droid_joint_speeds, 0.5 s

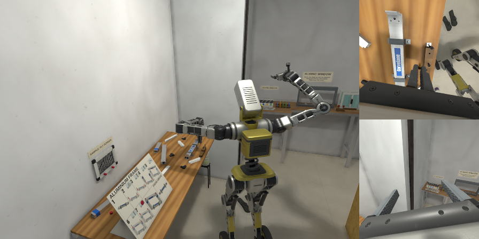R joints 32 117 29 112 -89 62 26, 356 -363 679, 99 -9 -7, -7 -96 26, 110. L joints 89 62 -100 106 -93 80 6, 422 291 100, -1 0 -100, -62 -78 1, 8. Torso joints 414. Base. Camera -1280 619 1061, 92 -8 -39, -12 -99 -6

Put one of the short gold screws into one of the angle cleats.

[0.00, 0.00, 0.00, 0.00, 0.00, 0.00, 0.00, 0.00, -0.04, -0.60, 0.01, -1.13, 0.18, -0.01, -0.27, 1.00, -0.001, 0.000, 0.000, 0.000]
